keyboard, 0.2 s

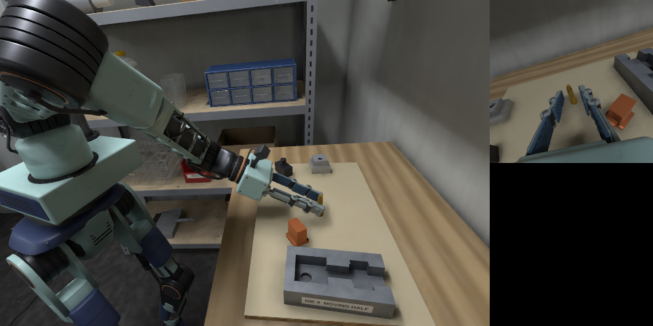R 124 404 486, 88 46 -14, -15 0 -99, 38. Camera 459, -5 50 86, 99 10 0

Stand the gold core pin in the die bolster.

> d3 r5 i1 j8
